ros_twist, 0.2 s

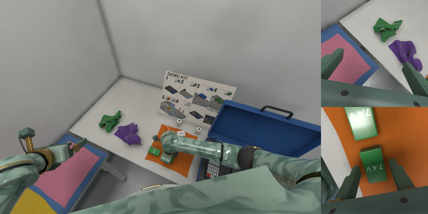R 300 -101 31, 0 -1 -100, 82 -57 1, 54. L 353 298 278, 67 0 -74, -1 -100 -1, 110. Base. Head -12 52. Camera 95 -15 749, 61 -12 -78, -20 -98 0

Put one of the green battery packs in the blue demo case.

right_twist: {linear: {x: -0.001, y: 0.000, z: -0.023}, angular: {x: 0.00, y: 0.00, z: 0.00}}
right_gripper: {position: 0.054}
left_twist: {linear: {x: 0.000, y: 0.000, z: 0.000}, angular: {x: 0.00, y: 0.00, z: 0.00}}
left_gripper: {position: 0.110}
cmd_vel: {linear: {x: 0.000, y: 0.000}, angular: {z: 0.00}}
head: {pan: 0.00, tilt: 0.00}
